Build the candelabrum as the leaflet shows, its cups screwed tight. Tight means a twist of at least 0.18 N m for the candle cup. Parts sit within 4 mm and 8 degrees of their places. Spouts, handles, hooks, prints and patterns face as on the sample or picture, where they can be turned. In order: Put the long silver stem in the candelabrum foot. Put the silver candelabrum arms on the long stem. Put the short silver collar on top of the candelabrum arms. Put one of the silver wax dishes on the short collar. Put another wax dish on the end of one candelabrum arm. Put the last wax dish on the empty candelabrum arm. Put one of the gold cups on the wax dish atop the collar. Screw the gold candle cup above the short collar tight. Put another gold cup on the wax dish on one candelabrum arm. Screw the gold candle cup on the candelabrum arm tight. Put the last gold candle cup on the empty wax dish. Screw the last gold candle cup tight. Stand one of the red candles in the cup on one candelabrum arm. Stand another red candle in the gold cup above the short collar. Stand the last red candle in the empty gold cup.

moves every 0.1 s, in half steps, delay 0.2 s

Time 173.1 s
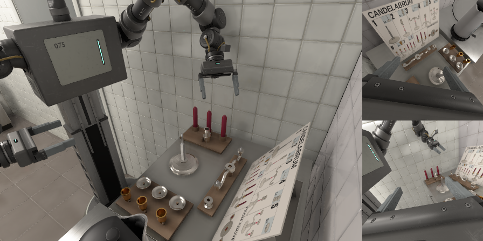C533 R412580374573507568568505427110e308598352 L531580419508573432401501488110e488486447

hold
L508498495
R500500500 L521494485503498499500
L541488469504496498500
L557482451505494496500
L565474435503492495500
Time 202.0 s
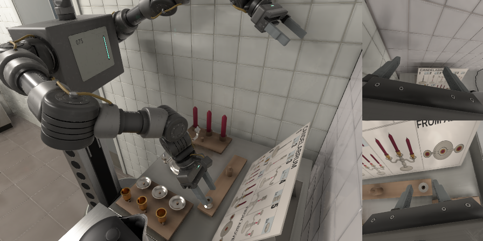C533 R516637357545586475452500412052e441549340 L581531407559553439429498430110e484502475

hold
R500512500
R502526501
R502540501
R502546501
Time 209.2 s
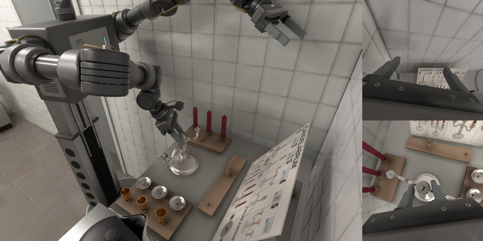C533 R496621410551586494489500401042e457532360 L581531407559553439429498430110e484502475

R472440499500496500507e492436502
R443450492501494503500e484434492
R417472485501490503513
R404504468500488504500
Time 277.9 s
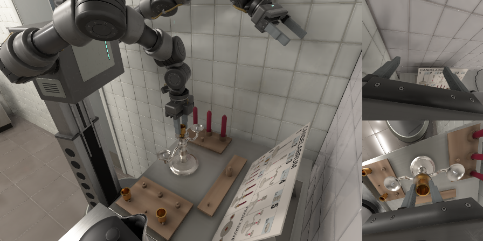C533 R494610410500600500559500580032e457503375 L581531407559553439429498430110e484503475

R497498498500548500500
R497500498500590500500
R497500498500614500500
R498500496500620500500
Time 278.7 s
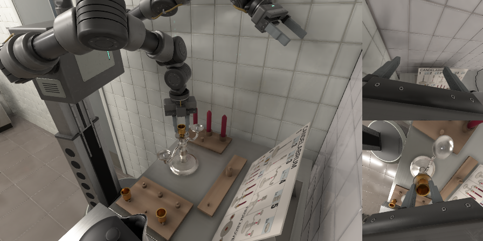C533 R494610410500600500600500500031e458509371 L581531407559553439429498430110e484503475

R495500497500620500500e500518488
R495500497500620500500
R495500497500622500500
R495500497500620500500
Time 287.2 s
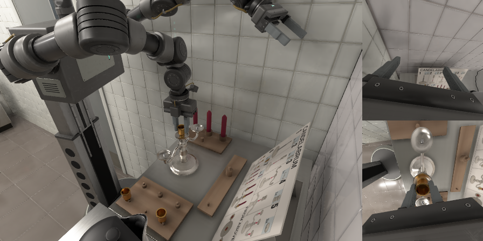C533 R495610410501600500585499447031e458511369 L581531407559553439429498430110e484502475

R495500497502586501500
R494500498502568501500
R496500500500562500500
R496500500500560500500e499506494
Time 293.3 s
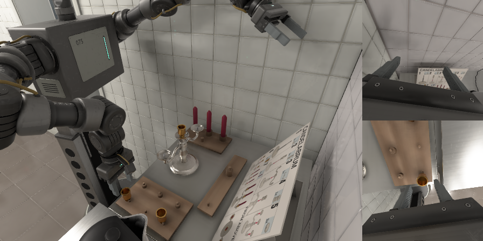C533 R444635367500600500452500412056e418533322 L581531407559553439429498430110e484502475

hold
R503510499
R503524499
R503538499
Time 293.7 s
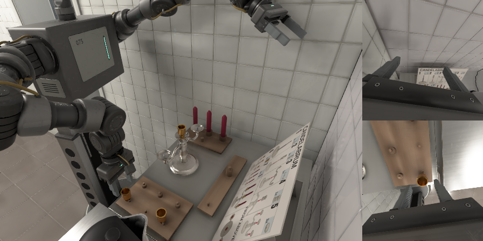C533 R444635367500600500452500412056e418534322 L581531407559553439429498430110e484503475

R500544500
R500534500
R498522499
hold
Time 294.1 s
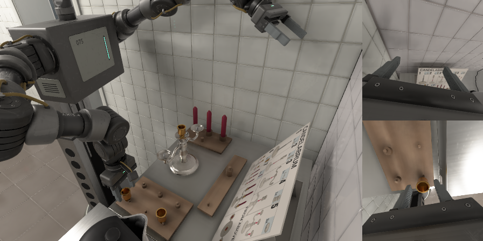C533 R444643366500600500452500412056e419539322 L581531407559553439429498430110e484503475

hold
hold
R501500503500500500460
R502500501500500500460
R500500500500500500460
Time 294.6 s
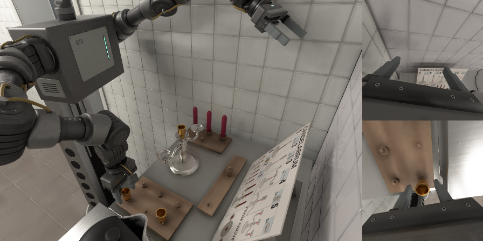C533 R444645366500600500452500412056e419541322 L581531407559553439429498430110e484503475

R500500500500500500460
R499500502500500500468
hold
hold
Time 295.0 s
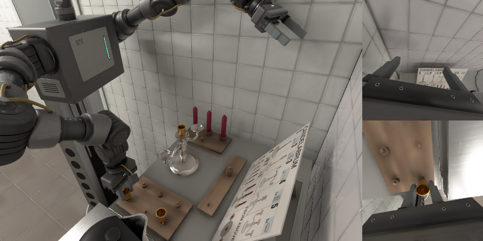C533 R444645366500600500452500412031e419541322 L581531407559553439429498430110e484503475

R500500500
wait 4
R500486500
R501470503
R502458520500496500500
R502452542500486500500
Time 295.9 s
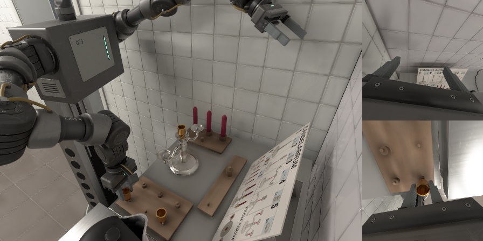C533 R444644366500600500452500412031e419540322 L581531407559553439429498430110e484503475

R510446566500466500500e561460539
R519444583499446502500
R525446587499428502500
R527452581500416500500
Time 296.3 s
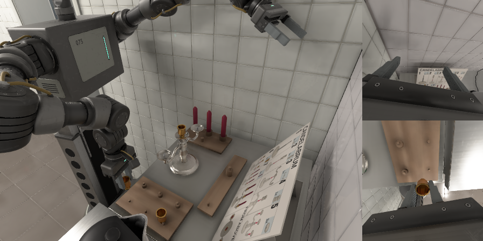C533 R445635374501600501462501408031e425534326 L581531407559553439429498430110e484503475

R530456576500410500500
R532458570500412500500e557460562
R539458570500412500500e554458565
R544460568500412500500e546462562
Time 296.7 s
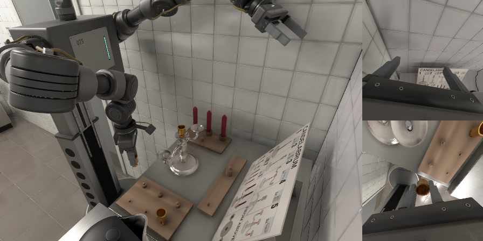C533 R451625391500600500517500401031e440526338 L581531407559553439429498430110e484503475

R548462566500410500500e540466561
R552462564502410501500e534468559
R555462559502412501500e529468559
R559466556501412498500e526470559
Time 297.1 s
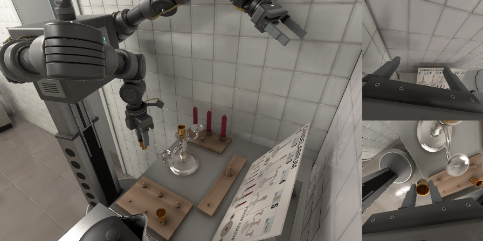C533 R459616404500600500572500431031e450518352 L581531407559553439429498430110e484503475

R564468552501410498500e524472560
R568470550500410500500e522474559
R573472546500410500500e520478558
R576476541500410500500e518478561
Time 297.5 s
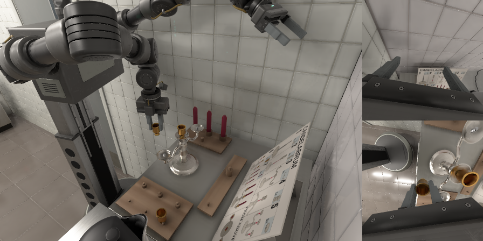C533 R471609416500600500599500487031e456512364 L581531407559553439429498430110e484503475

R579482536501412498500e517480563
R586486533501412498500
R594496527500422500500
R599508523500436500500
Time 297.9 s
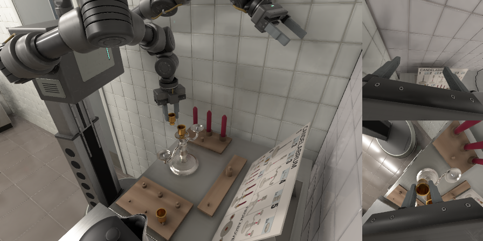C533 R485605424499600500591501541031e460507377 L581531407559553439429498430110e484503475

R583526515501460498500
R560540507499480497500
R531538500
R510526499
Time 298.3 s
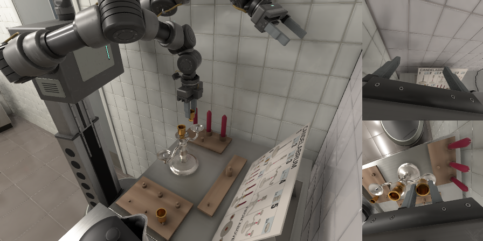C533 R504605430499600500560501580031e464509392 L581531407559553439429498430110e484502475

R499514497
hold
hold
hold
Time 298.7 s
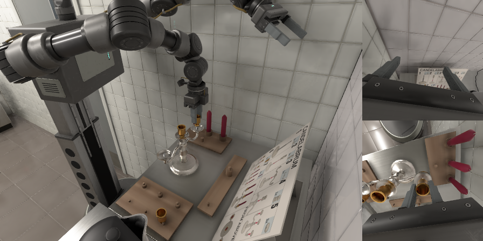C533 R510612430500600500555500583031e466514395 L581531407559553439429498430110e484502475

hold
R500502500
R500506500
R500510500
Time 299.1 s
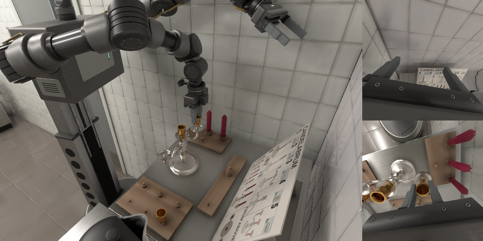C533 R510612430500600500556500583031e466514395 L581531407559553439429498430110e484502475

R500510500
R499510502
R499510502
R498512499
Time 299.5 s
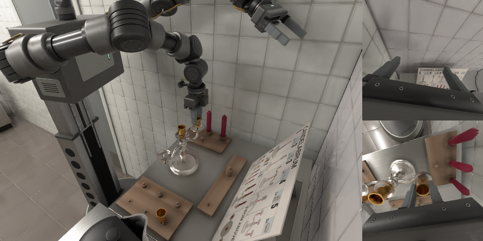C533 R510614430500600500556500583031e466515395 L581531407559553439429498430110e484502475

R498510499
R498506499
R498498499
hold
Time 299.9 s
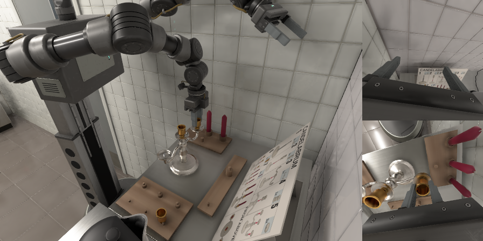C533 R510615430500600500556500583031e467517395 L581531407559553439429498430110e484502475

hold
hold
hold
hold
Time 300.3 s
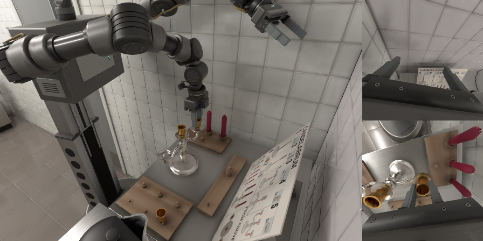C533 R510615430500600500556500583031e467517395 L581531407559553439429498430110e484502475

R498498499500548500500
R497498501500596500500
R497498501500620500500
R498498499500618500500
R498498499500620500500
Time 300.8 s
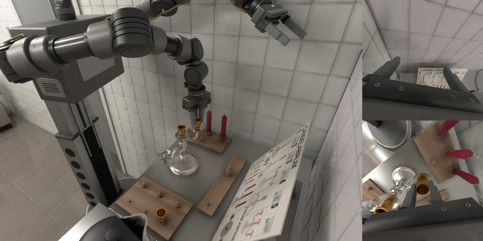C533 R510615430500600500579500561031e467519394 L581531407559553439429498430110e484502475

R498500499500622500500e503524492
R498500499500622500500e500512496
R498498499500620500500e500502500
R498498499500622500500e500500500
